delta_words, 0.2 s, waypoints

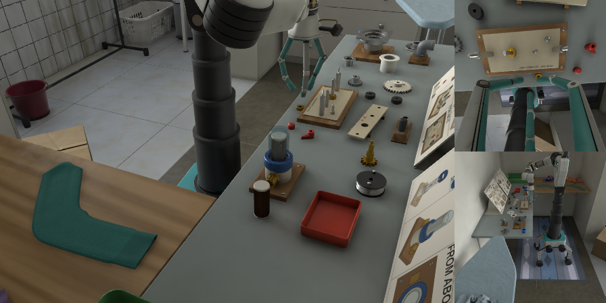R 175 508 1035, 0 100 0, -87 1 -48, 35, tips 0 -24 199, 20 12 199, -21 12 199. Base. Camera 1377, -3 56 83, 100 5 0

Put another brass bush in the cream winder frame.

R left 7 down 7 ccw 4 open 1t500500500i500500500m500500500 B500500500
